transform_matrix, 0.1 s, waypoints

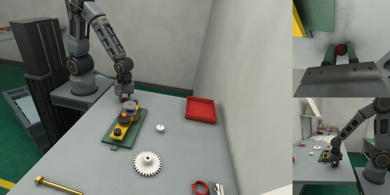R 351 -72 14, 0 0 -100, -96 -29 0, 31. Base. Camera 621 -750 482, -19 83 -53, 97 25 5
matrix: 0.295 -0.956 0.000 0.351 -0.956 -0.295 -0.003 -0.072 0.002 0.001 -1.000 0.014; gripper: 0.031
base: 0.000 0.000 0.000

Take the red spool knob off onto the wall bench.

matrix: 0.295 -0.955 -0.003 0.351 -0.955 -0.295 0.000 -0.072 -0.001 0.003 -1.000 0.014; gripper: 0.038
